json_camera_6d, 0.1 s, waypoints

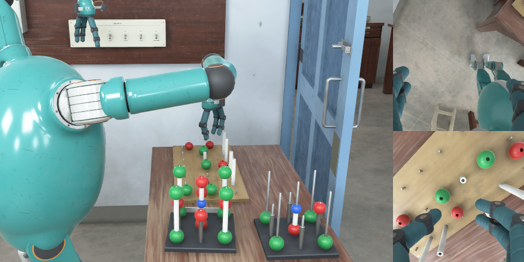R 51 6 1573, -1 94 33, 56 -27 78, 46, tips 0 -32 146, 12 31 147, -12 31 147. L -398 -332 1705, 0 94 34, 61 27 -74, 126, tips 0 75 145, 12 -74 147, -12 -74 147. Base. Camera 657, 1 -94 -34
{"right": {"position": [0.051, 0.006, 1.573], "rotation": [-0.831, -0.192, 0.522, 0.556, -0.275, 0.784], "gripper": 0.046, "thumb": [0.000, -0.032, 0.146], "index": [0.012, 0.031, 0.147], "middle": [-0.012, 0.031, 0.147]}, "left": {"position": [-0.398, -0.332, 1.705], "rotation": [0.792, -0.204, 0.575, 0.611, 0.270, -0.744], "gripper": 0.126, "thumb": [0.000, 0.075, 0.145], "index": [0.012, -0.074, 0.147], "middle": [-0.012, -0.074, 0.147]}, "base": [0.000, 0.000, 0.000]}

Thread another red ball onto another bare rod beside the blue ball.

{"right": {"position": [0.014, 0.011, 1.639], "rotation": [-0.810, -0.203, 0.551, 0.587, -0.271, 0.763], "gripper": 0.045, "thumb": [0.000, -0.032, 0.146], "index": [0.012, 0.031, 0.147], "middle": [-0.012, 0.031, 0.147]}, "left": {"position": [-0.398, -0.333, 1.704], "rotation": [0.792, -0.205, 0.575, 0.611, 0.269, -0.745], "gripper": 0.126, "thumb": [0.000, 0.075, 0.145], "index": [0.012, -0.074, 0.147], "middle": [-0.012, -0.074, 0.147]}, "base": [0.000, 0.000, 0.000]}
